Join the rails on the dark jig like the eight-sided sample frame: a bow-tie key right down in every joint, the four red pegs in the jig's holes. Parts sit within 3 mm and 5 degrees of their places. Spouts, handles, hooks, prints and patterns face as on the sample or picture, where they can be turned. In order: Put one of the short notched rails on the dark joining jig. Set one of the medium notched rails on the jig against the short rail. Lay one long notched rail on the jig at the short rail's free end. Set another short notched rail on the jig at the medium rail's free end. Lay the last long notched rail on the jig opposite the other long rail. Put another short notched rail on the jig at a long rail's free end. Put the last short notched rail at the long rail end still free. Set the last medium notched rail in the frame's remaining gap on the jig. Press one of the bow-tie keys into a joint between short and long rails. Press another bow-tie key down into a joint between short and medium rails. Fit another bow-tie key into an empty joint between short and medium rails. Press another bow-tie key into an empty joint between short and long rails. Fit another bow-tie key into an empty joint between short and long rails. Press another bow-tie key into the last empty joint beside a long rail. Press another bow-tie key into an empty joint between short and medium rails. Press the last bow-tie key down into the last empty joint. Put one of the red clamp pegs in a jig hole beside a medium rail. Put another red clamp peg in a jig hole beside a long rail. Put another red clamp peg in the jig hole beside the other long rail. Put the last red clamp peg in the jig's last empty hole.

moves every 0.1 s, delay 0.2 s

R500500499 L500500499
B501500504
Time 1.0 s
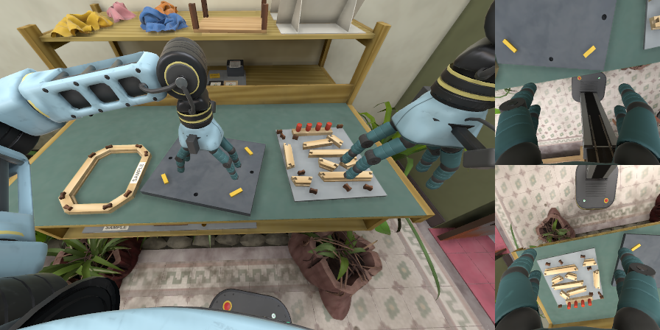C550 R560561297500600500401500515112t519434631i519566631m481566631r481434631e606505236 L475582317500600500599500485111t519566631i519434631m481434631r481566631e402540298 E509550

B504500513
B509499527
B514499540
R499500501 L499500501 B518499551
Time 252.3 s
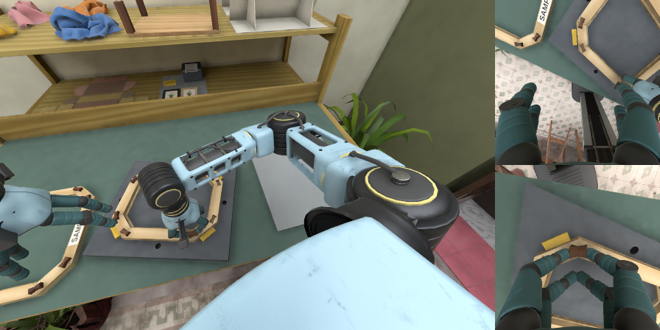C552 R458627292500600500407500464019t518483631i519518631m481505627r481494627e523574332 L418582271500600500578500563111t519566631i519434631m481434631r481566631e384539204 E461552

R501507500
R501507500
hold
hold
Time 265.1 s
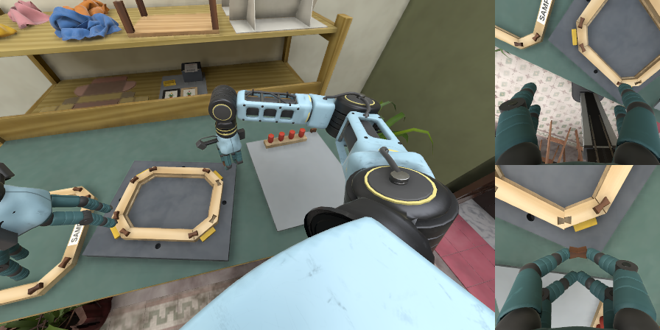C552 R481617341500600501460499592019t519483631i519519631m481505627r481494627e557566336 L418582271500600500578500563111t519566631i519434631m481434631r481566631e383539204 E461552

R492516488500502500500
R497509494
R500504497
hold
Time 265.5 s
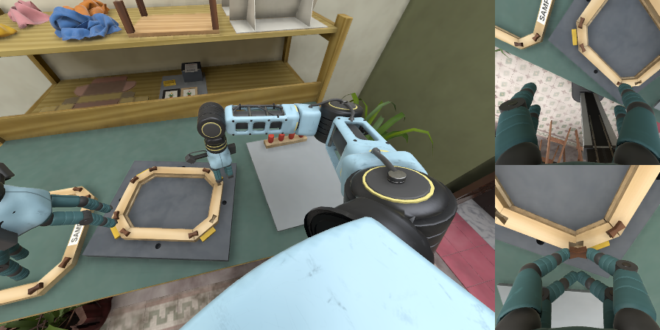C552 R477623334500600500464500593019t519483631i519519631m481505627r481494627e553570336 L418582271500600500578500563111t519566631i519434631m481434631r481566631e383539204 E461552

hold
hold
hold
hold
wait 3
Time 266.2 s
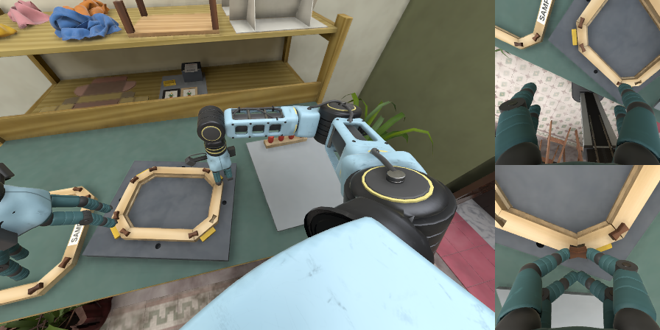C552 R476624334500600500464500593019t519483631i519519631m481505627r481494627e553570336 L418582271500600500578500563111t519566631i519434631m481434631r481566631e383539204 E461552

R502501498507500503500
R504502497514501505500
R505503494519501507500
R505503494519501508500e512497498
R502503495514501506500e507499499
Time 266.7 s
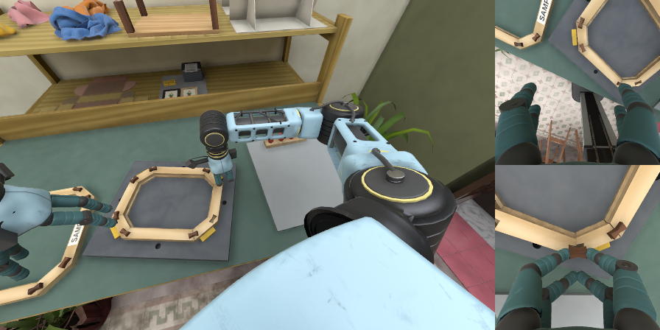C552 R477625333495599513465486593019t519483631i519519631m481505627r481494627e556570335 L418582271500600500578500563111t519566631i519434631m481434631r481566631e383539204 E461552

R501503498
R500504499502500501500
R500504499
R500503499
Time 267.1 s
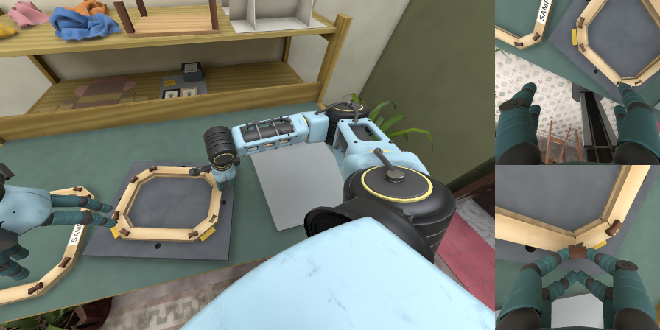C552 R478626333490596525467473590019t519483631i519519631m481505627r481494627e558570335 L418582271500600500578500563111t519566631i519434631m481434631r481566631e383539204 E461552

R499501498
hold
R499500498
R499500499
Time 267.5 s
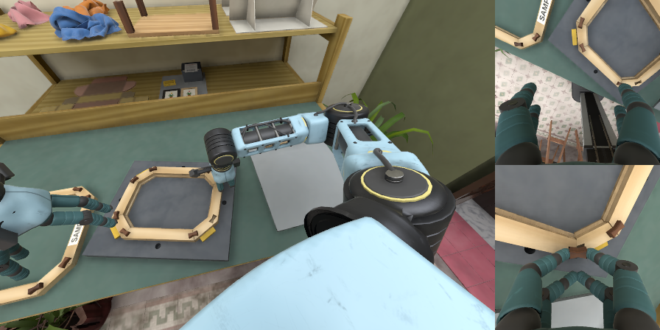C552 R477627333490596525466473590019t519483631i519519631m481505627r481494627e557570335 L418582271500600500578500563111t519566631i519434631m481434631r481566631e383539204 E461552

R500499499
R501495499
R501490500499500500500
R500482501494500497500
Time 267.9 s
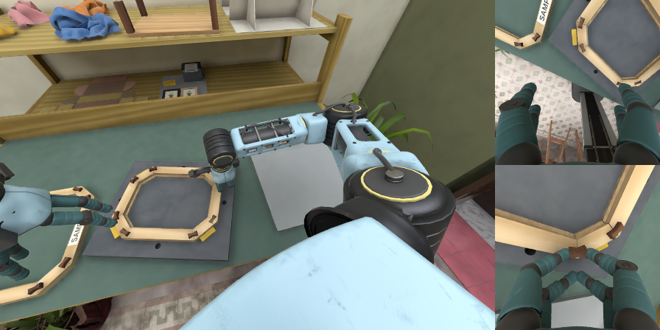C552 R477626332490596525466473590019t519483631i519519631m481505627r481494627e557570335 L418582271500600500578500563111t519566631i519434631m481434631r481566631e383539204 E461552

R499476503487500495500
R499471503482500493500
R499470504481500493500
R499472502486500495500
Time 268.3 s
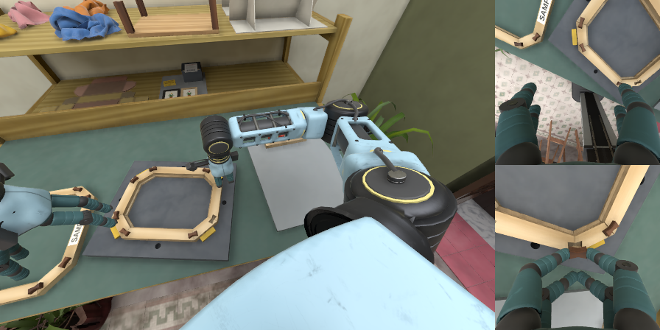C552 R477619333495599513465486593019t519483631i519519631m481505627r481494627e555568336 L418582271500600500578500563111t519566631i519434631m481434631r481566631e383539204 E461552

R500478500
R501489499
R501502499
R500522499
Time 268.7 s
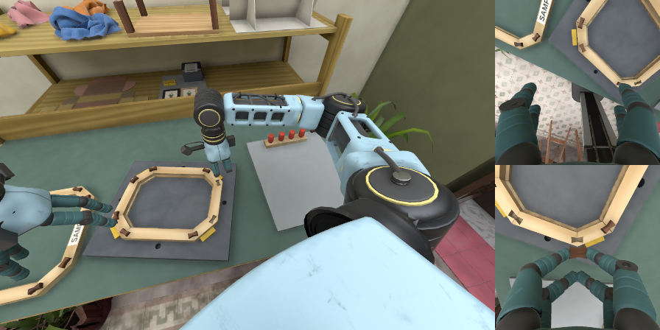C552 R477612334499600501465499594019t519483631i519519631m481505627r481494627e553565337 L418582271500600500578500563111t519566631i519434631m481434631r481566631e383539204 E461552

R500536499
R500534499
R501523499
R501511499t500515495i500474488
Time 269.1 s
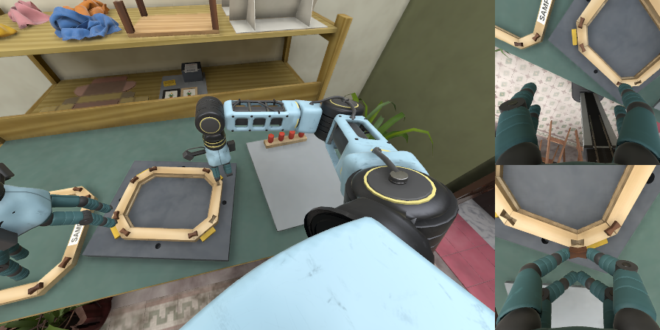C552 R477621334500600501465499594019t519483631i519519631m481505627r481494627e553569336 L418582271500600500578500563111t519566631i519434631m481434631r481566631e383539204 E461552

hold
hold
hold
R500503499500499501500t500514494i500476489m500491495r500509495
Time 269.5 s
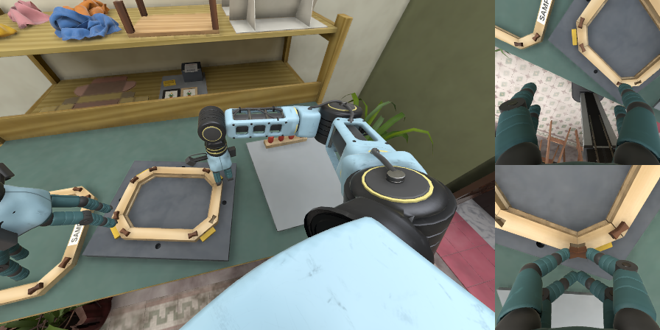C552 R477624334500600501465499594019t519483631i519518631m481505627r481494627e554570336 L418582271500600500578500563111t519566631i519434631m481434631r481566631e383539204 E461552

R501506499t500513495r500508496
R501507499i500477490m500492496
R501506499501499500500i500476490
R501506499t500514495i500476489m500491495r500509495
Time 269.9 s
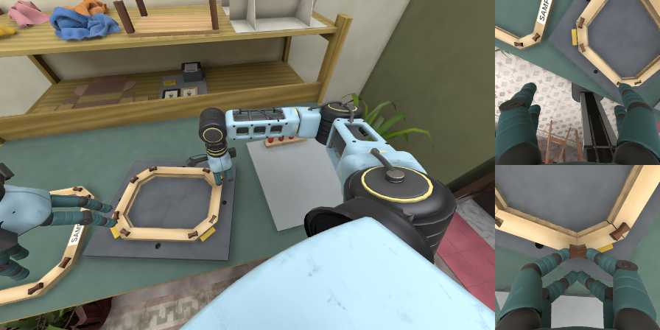C552 R477626334499600501464499593019t519483631i519518631m481505627r481493627e554570335 L418582271500600500578500563111t519566631i519434631m481434631r481566631e383539204 E461552

R500506499
R500506499
R500506499
R501505499
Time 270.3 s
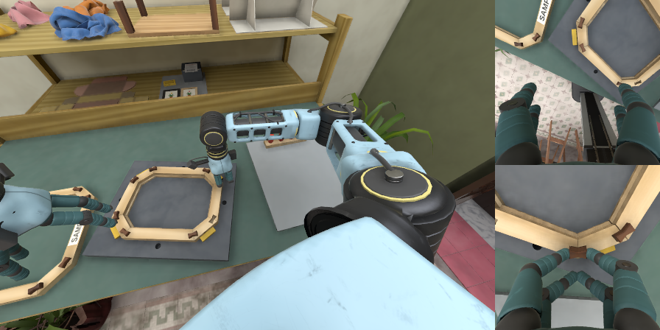C552 R477628334499600501464498593019t519483631i519518631m481505627r481494627e554571335 L418582271500600500578500563111t519566631i519434631m481434631r481566631e383539204 E461552

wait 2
R501501499t500511496i500481492m500492496r500507496
R501500499t500504499i500493498m500497499r500503499
R501499499t500499500i500501500m500501500r500499500
R501497500t500497500i500503500m500503500r500497500e499496501
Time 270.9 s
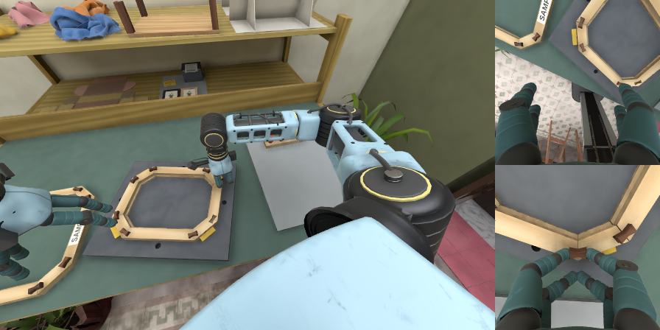C552 R477628334499600501464498593020t519483631i519519631m481505628r481493627e554571335 L418582271500600500578500563111t519566631i519434631m481434631r481566631e383539205 E461552

R501490500t500495500i500504500m500505500r500496500e499493502
R501484499
R501486499t500498500i500501500m500507501r500495501
Ri500499500m500509502r500493502
R500497499m500509503r500492503
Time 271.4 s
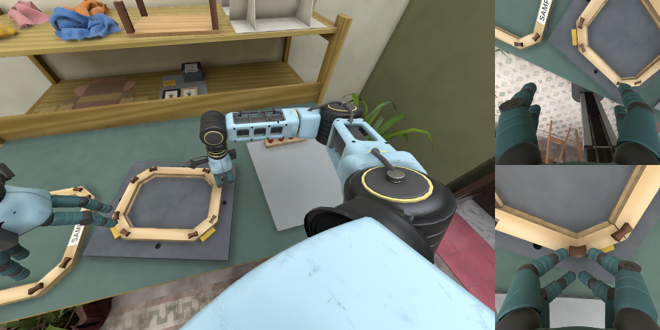C552 R477625334499600502463498593029t519478631i519523631m481510628r481489628e554569336 L418582271500600500578500563111t519566631i519434631m481434631r481566631e383539204 E461552

Rr500493503
Rm500505502r500495502
hold
R501499500t500505500i500494500m500496500r500504500
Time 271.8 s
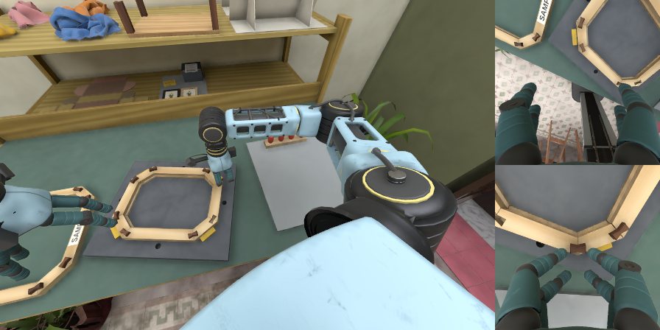C552 R477624334499600501464498593028t519478631i519522631m481519631r481481631e554569336 L418582271500600500578500563111t519566631i519434631m481434631r481566631e383539204 E461552

R501498500m500495500
R501497500499500500500t500505500i500494500m500495500r500505500
Rt500505500i500494500m500495500r500505500
Rt500505500i500494500m500495500r500504500
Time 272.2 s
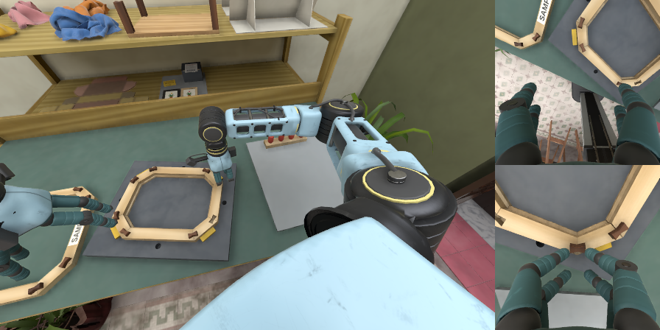C552 R477624334499600501464499593018t519483631i519517631m481516631r481484631e554569336 L418582271500600500578500563111t519566631i519434631m481434631r481566631e383539204 E461552

Rt500505500i500494500m500495500r500505500
R500500499t500502499i500497499m500497499r500502499
Rt500505498i500492497m500492497r500508497
Rt500502499i500497499m500497499r500502499
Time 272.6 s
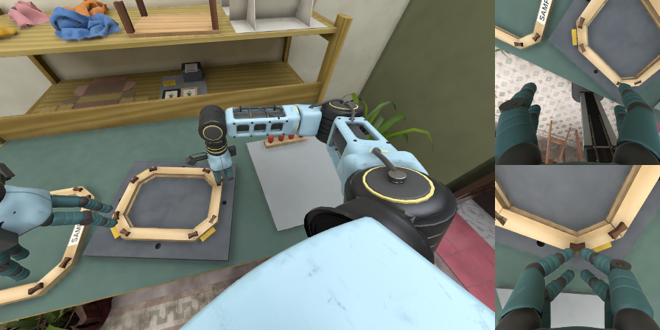C552 R477623334499600500464499593006t519488631i519511631m481511631r481488631e554569336 L418582271500600500578500563111t519566631i519434631m481434631r481566631e383539204 E461552

R500500499500500499500t500505499i500492497m500493498r500507498
Rt500507497i500489495m500489495r500511496
Rt500508496i500488494m500488494r500512494
R501501499t500499501i500502501m500501501r500498501
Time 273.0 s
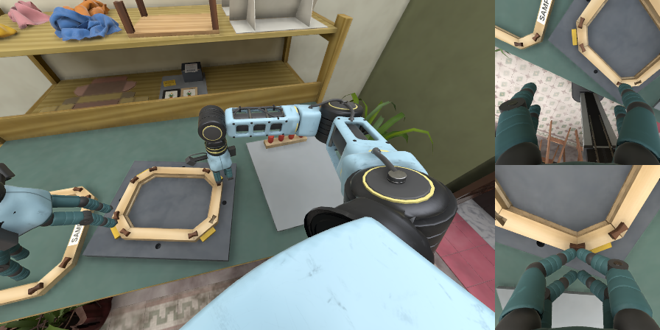C552 R477624334500600500464500593000t519492630i519505629m481506629r481494629e553569336 L418582271500600500578500563111t519566631i519434631m481434631r481566631e383539204 E461552

R501503499t500499501i500500501m500499500r500500501
R501505499m500499500
R500506500t500499501i500504501m500503501r500498501
R500507500i500504501
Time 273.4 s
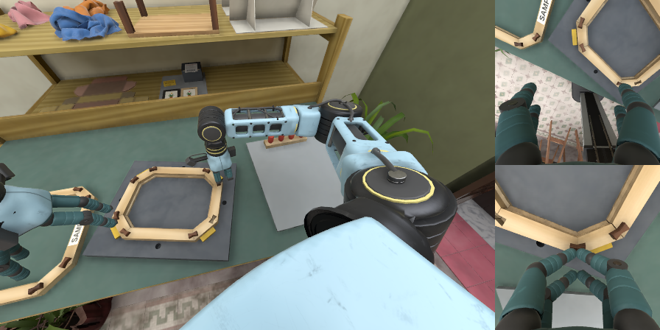C552 R477625334500600500464500593000t519491630i519506630m481507630r481492630e553569336 L418582271500600500578500563111t519566631i519434631m481434631r481566631e383539204 E461552

R501507500
R501508499i500503501
R501509500i500504502
R501510500
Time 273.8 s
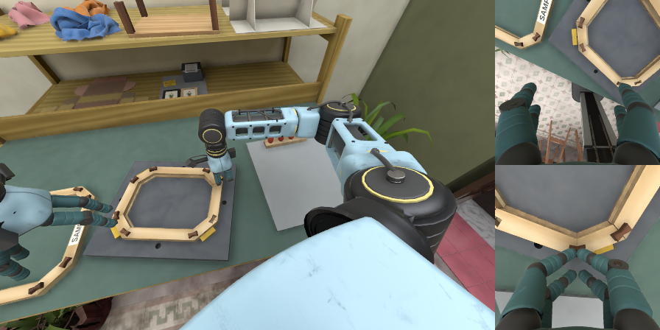C552 R477626334500600500463499593000t519491631i519507630m481509631r481491631e553570336 L418582271500600500578500563111t519566631i519434631m481434631r481566631e383539205 E461552

R501512500t500498501
R501514500i500504502
R501515500t500497502
R501517500t500497502i500503502r500501500
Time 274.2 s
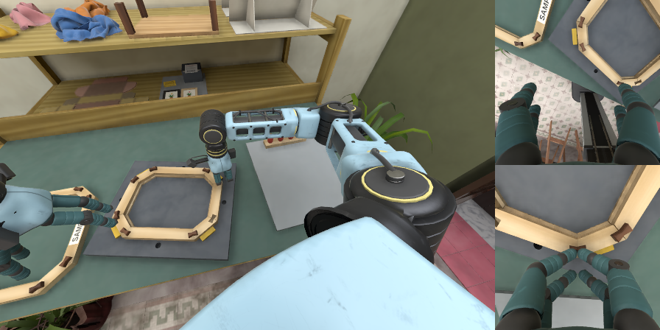C552 R476627335498600501463499593000t518492630i519508630m481509631r481491631e553570337 L418582272500600500578500563111t519566631i519434631m481434631r481566631e383539206 E461552

R501518500t500501500i500496499m500495498r500506498
R500501502500500500500t500504499i500491497m500490496r500510496
R500501501500500498500t500506498i500488495m500488494r500512494
R500500502i500490496
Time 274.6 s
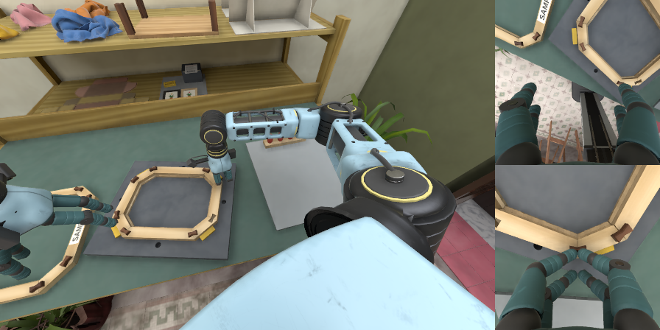C552 R476627335497600500463499593000t518493629i519507629m481507630r481494630e553571337 L418582272500600500578500563111t519566631i519434631m481434631r481566631e383539206 E461552

hold
hold
R502501498500500500500
R502500498t500504499i500492497m500492497r500508497 L501500499
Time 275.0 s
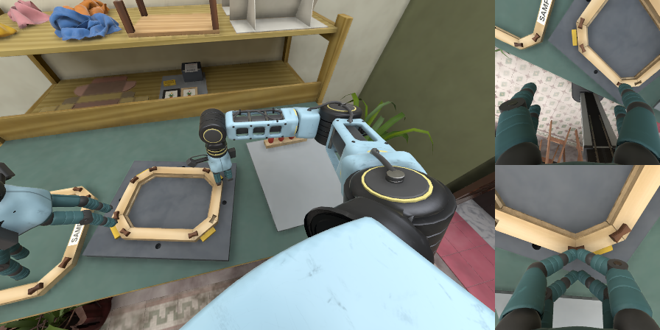C552 R476626334499600500463499593000t518494629i519505629m481506629r481494629e554570335 L418582271500600500578500563111t519566631i519434631m481434631r481566631e383539204 E461552

R502495498500500499500t500503499i500494497m500493497r500507497
R501489498i500495498m500494498r500506498
R500481499t500497502i500504502m500503502r500496502
R501478499
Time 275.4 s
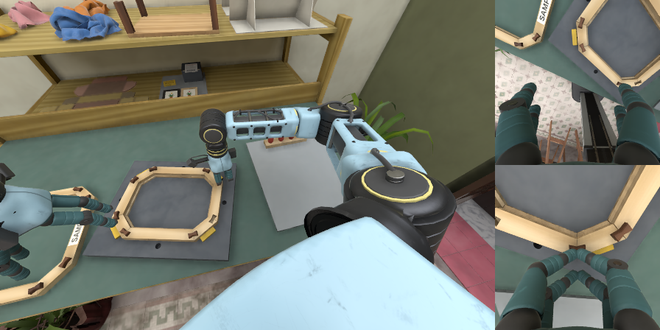C552 R477625334499600500463500593000t518493629i519506629m481506630r481494630e554570336 L418582271500600500578500563111t519566631i519434631m481434631r481566631e383539204 E461552

R501482499r500497501
hold
Rm500501500
hold
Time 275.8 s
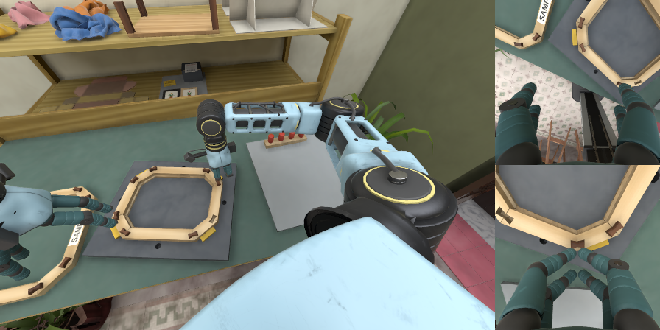C552 R477619334500600500463500593002t518491631i519509631m481509631r481491631e553568336 L418582271500600500578500563111t519566631i519434631m481434631r481566631e383539204 E461552

hold
R501497499
R501494499
R501492499
R500493499
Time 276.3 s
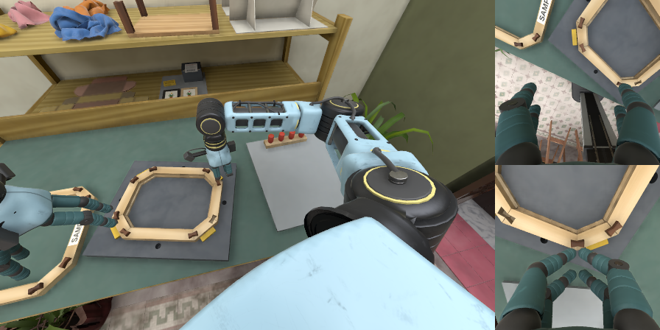C552 R477618334500600500463500593002t518491631i519509631m481509631r481491631e553568336 L418582271500600500578500563111t519566631i519434631m481434631r481566631e383539204 E461552

hold
hold
R501499499
R501499499
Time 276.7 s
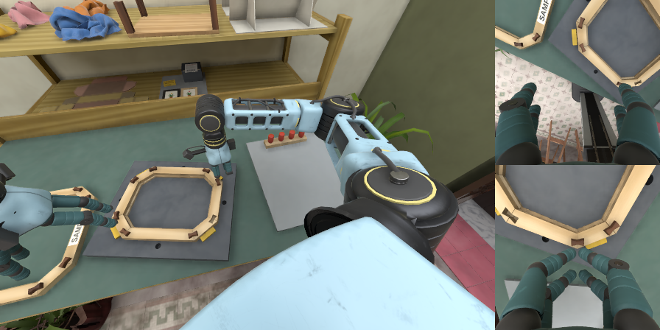C552 R477617334500600500463500593002t518491631i519509631m481509631r481491631e553567336 L418582271500600500578500563111t519566631i519434631m481434631r481566631e383539204 E461552

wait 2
R504500502500502500500t500492500i500508500m500508500r500492500
R509500505500505500500t500486500i500514500m500514500r500486500
R521500513500511500500m500512500r500488500
R532500521500516500500
R540500527500520500500
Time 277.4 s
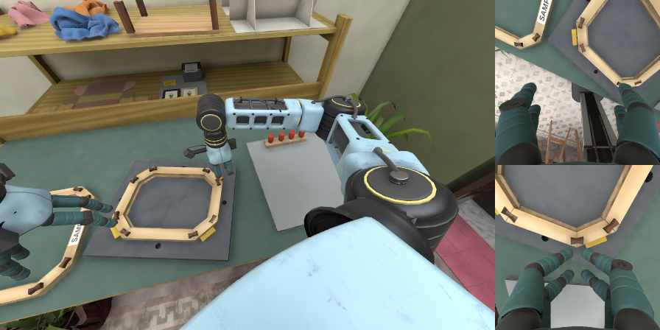C552 R479617335500600500467500594021t518481631i519518631m481518631r481482631e556567336 L418582271500600500578500563111t519566631i519434631m481434631r481566631e383539204 E461552

R545500529500523500500
R546500530500524500500
R546500531500524500500
R546500531501524500500
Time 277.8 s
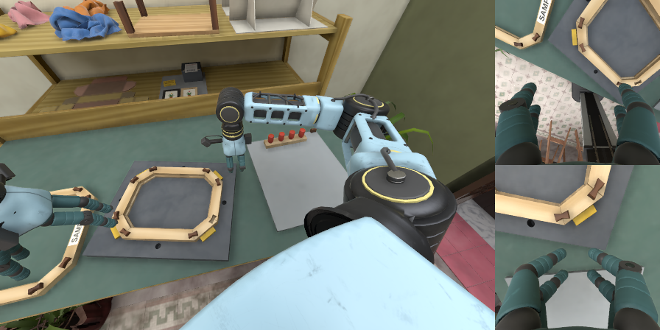C552 R492617345499600500490500600030t518477631i519523631m481523631r481477631e569564332 L418582271500600500578500563111t519566631i519434631m481434631r481566631e383539204 E461552

R546500531501524499500
R546500531500524499500
R546499531500524499500
R546500531500524500500
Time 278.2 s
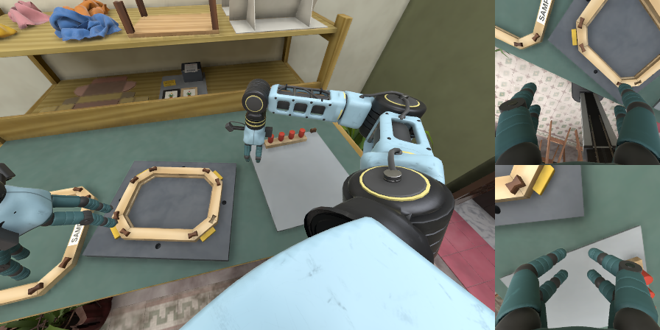C552 R508617356499600500519500598030t518477631i519523631m481523631r481477631e580559327 L418582271500600500578500563111t519566631i519434631m481434631r481566631e383539204 E461552

R546500531501524500500
R546500531501524500500
R546500531500524499500
R546499530500524499500
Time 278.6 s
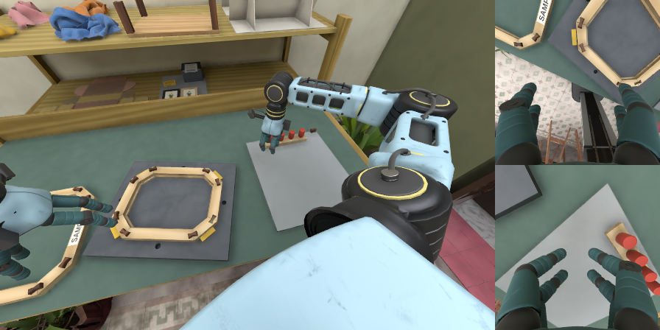C552 R523617367499600500546500589030t518477631i519523631m481523631r481477631e587556322 L418582271500600500578500563111t519566631i519434631m481434631r481566631e383539204 E461552

R546499531500524499500
R546499531501524500500
R546500530501524500500
R546500530501524499500
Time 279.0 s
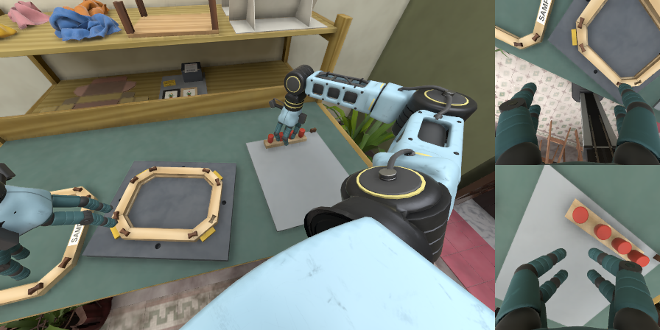C552 R539617378500600499570501572030t518477631i519523631m481523631r481477631e589554320 L418582271500600500578500563111t519566631i519434631m481434631r481566631e383539204 E461552

R546500530501524499500
R545500530501524499500
R545500530501524499500
R543504529500523499500
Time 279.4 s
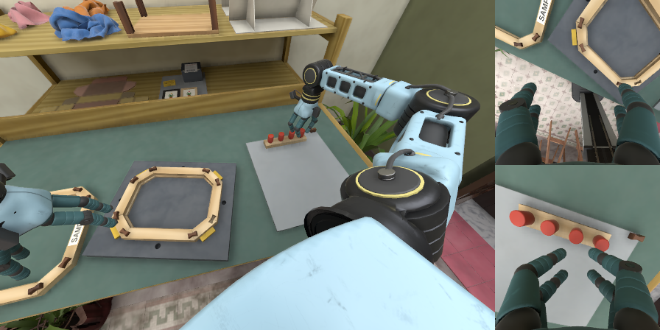C552 R555618390499600500587501549030t518477631i519523631m481523631r481477631e588555321 L418582271500600500578500563111t519566631i519434631m481434631r481566631e383539204 E461552

R540510528500522499500
R533518522501518499500e480509515
R525524516501514499500
R516520510
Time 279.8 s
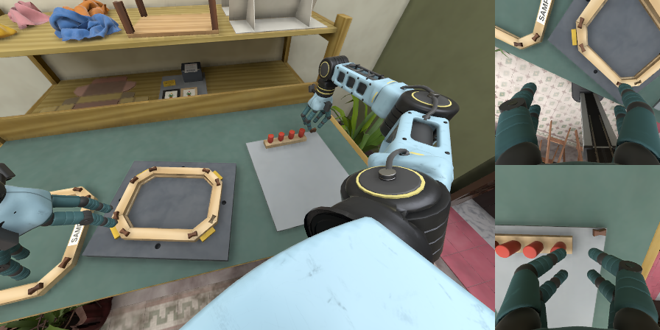C552 R570620400499600499597501523030t518477631i519523631m481523631r481477631e582558326 L418582271500600500578500563111t519566631i519434631m481434631r481566631e383539204 E461552

R508513505501504499500
hold
R500502499
hold
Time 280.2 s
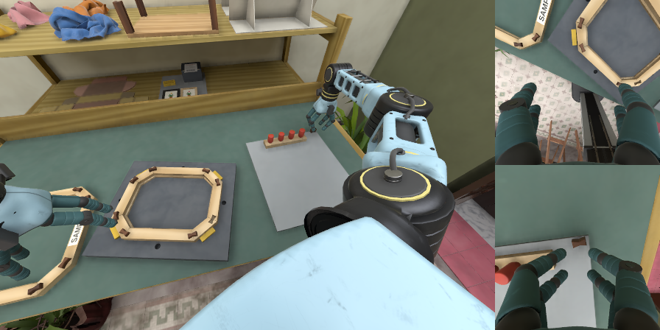C552 R576627404500600500599500513030t518477631i519523631m481523631r481477631e578560328 L418582271500600500578500563111t519566631i519434631m481434631r481566631e383539204 E461552

hold
hold
hold
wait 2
R499498498
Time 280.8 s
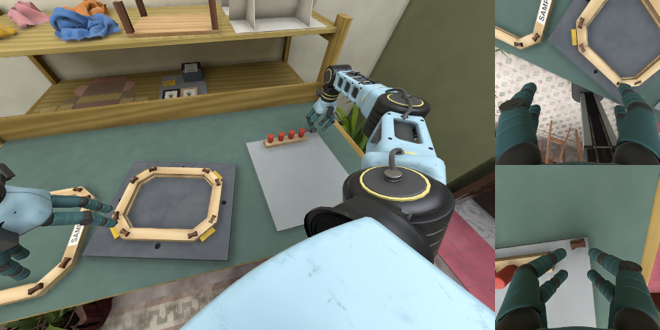C552 R575627404500600500599500513030t518477631i519523631m481523631r481477631e578560328 L418582271500600500578500563111t519566631i519434631m481434631r481566631e383539204 E461552

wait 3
R501500499500493500500
R503502500500487500500
R503507500500484500500
R503511500500486500500
